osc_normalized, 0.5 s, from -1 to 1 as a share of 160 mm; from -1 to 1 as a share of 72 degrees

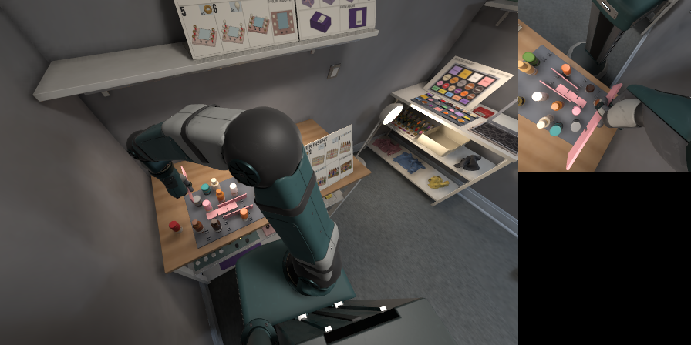R 419 339 322, 60 6 -80, -80 -8 -60, 0, tips 40 73 97, 20 42 117, 6 40 64. Base. Head -14 53. Camera 12 155 857, 59 -15 -80, -25 -97 0

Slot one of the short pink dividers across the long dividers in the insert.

[0.008, -0.003, -0.002, 0.000, 0.000, 0.000, 1.00, 0.000, 0.000, 0.000, 0.000, 0.000, 0.000, 0.000, 0.000, 0.000, -0.119, 0.009, -0.126, 0.000, 0.000]
